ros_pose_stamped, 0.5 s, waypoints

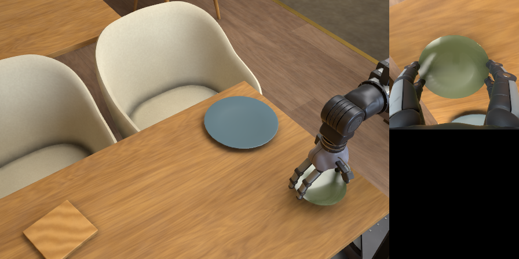R 50 501 50, 1 0 -100, 25 97 0, 125, tips 19 -73 147, 18 68 148, -18 70 147, -18 -69 147. Camera -328 1168 972, 57 -40 -72, -58 -82 0
pose: {position: {x: 0.0504, y: 0.5011, z: 0.0503}, orientation: {x: 0.126, y: 0.992, z: 0.000, w: 0.003}}
gripper: {position: 0.1249}
thumb: {thumb_x: 0.0187, thumb_y: -0.0726, thumb_z: 0.1471}
index: {index_x: 0.0184, index_y: 0.0683, index_z: 0.1477}
middle: {middle_x: -0.0184, middle_y: 0.0704, middle_z: 0.1467}
ring: {ring_x: -0.0184, ring_y: -0.0691, ring_z: 0.1470}

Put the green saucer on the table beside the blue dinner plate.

pose: {position: {x: 0.0505, y: 0.5013, z: 0.0298}, orientation: {x: 0.125, y: 0.992, z: 0.000, w: 0.002}}
gripper: {position: 0.1098}
thumb: {thumb_x: 0.0174, thumb_y: -0.0583, thumb_z: 0.1512}
index: {index_x: 0.0194, index_y: 0.0444, index_z: 0.1522}
middle: {middle_x: -0.0174, middle_y: 0.0465, middle_z: 0.1517}
ring: {ring_x: -0.0174, ring_y: -0.0450, ring_z: 0.1518}
